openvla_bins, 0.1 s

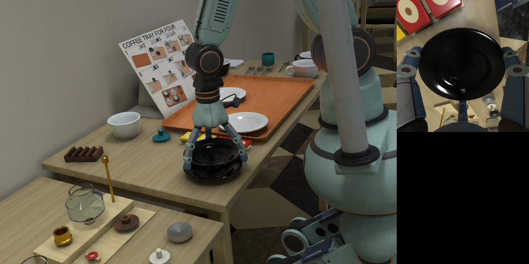R 39 56 1067, 10 90 42, 12 40 -91, 142, tips 0 -84 145, 71 40 146, -71 41 146. Base. Camera 1305, -11 -90 -41

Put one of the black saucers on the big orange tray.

135 116 140 131 151 139 241 128 128 128 128 128 128 128 128 128 128 128 128
